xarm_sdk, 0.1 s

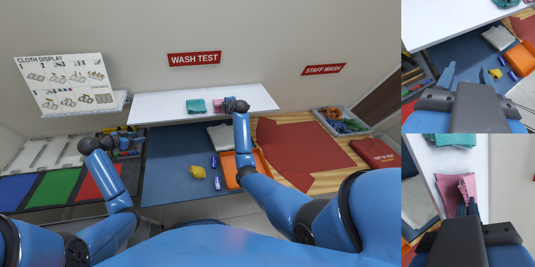R 753 -228 1211, 82 8 -57, 56 6 82, 8. L 565 278 1185, 61 -48 -62, -62 -79 0, 58. Base. Head -6 52. Camera 105 -8 1761, 61 -7 -79, -11 -99 0
right.set_servo_cartesian([753.2, -228.3, 1210.6, 124.4, 0.1, 95.6])
right.set_gripper_position(75)
left.set_servo_cartesian([564.8, 278.2, 1185.2, 179.8, -51.4, -38.0])
left.set_gripper_position(524)
base.move(0.0, 0.0, 0.0)
head.move(-6.1, 51.9)

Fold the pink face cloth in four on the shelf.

right.set_servo_cartesian([751.4, -228.0, 1210.6, 124.0, 0.2, 95.6])
right.set_gripper_position(0)
left.set_servo_cartesian([565.0, 278.3, 1185.1, 179.8, -51.4, -38.0])
base.move(0.0, 0.2, 0.0)
head.move(-6.0, 52.0)
